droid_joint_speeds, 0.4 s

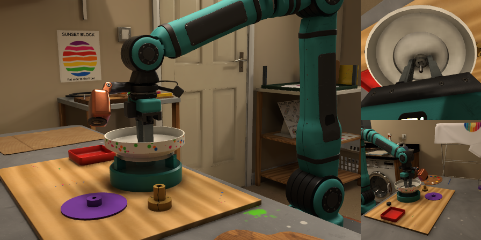R joints 32 -2 113 0 69 0, 532 -298 93, 0 0 -100, 54 84 0, 35. Camera 1222 253 316, -83 -54 -18, -54 84 -2

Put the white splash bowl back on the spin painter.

[0.00, 0.00, 0.00, 0.00, 0.00, 0.00, 0.53]
